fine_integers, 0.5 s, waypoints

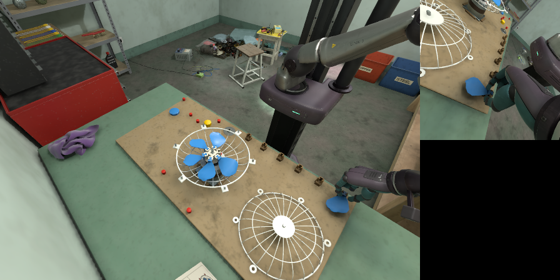R 327 368 50, 1 1 -100, -4 -100 -1, 8, tips 12 28 123, 18 57 124, 6 44 65, -10 43 57, -22 41 51. Base. Camera 795 263 626, -45 -48 -76, -70 71 -3
32738,36768,4988,-31338,555,-135,796,1159,2782,12331,1843,5742,12358,640,4413,6455,-984,4255,5704,-2193,4145,5121,0,0,0

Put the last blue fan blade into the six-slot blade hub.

32319,36537,5306,-31371,604,-32,1594,1420,2497,12421,1497,6889,12500,640,4357,7299,-978,3965,6446,-2153,3890,5939,-4,2,3
